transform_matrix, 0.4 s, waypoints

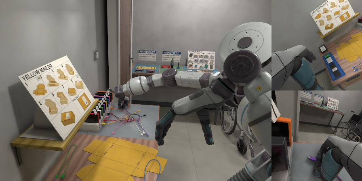R 823 -754 -2, 22 -12 -97, -55 -84 -2, 0, tips 25 48 132, 28 70 135, 9 55 93. L 457 450 479, 0 0 -100, -100 0 0, 119, tips 21 14 152, 30 -130 154, 6 -130 154. Base. Camera 567 998 825, 7 -94 -35, -100 -8 2
right matrix: 0.808 -0.547 0.218 0.823 -0.535 -0.837 -0.118 -0.754 0.247 -0.021 -0.969 -0.002; gripper: 0.000; thumb: 0.025 0.048 0.132; index: 0.028 0.070 0.135; middle: 0.009 0.055 0.093
left matrix: 0.004 -1.000 0.001 0.457 -1.000 -0.004 0.000 0.450 0.000 -0.001 -1.000 0.479; gripper: 0.119; thumb: 0.021 0.014 0.152; index: 0.030 -0.130 0.154; middle: 0.006 -0.130 0.154
base: 0.000 0.000 0.000

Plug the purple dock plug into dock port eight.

right matrix: 0.809 -0.547 0.216 0.822 -0.535 -0.837 -0.115 -0.756 0.244 -0.022 -0.970 0.002; thumb: 0.028 0.070 0.119; index: 0.032 0.045 0.120; middle: 0.009 0.055 0.087
left matrix: 0.004 -1.000 0.000 0.458 -1.000 -0.004 0.001 0.449 -0.001 0.000 -1.000 0.479
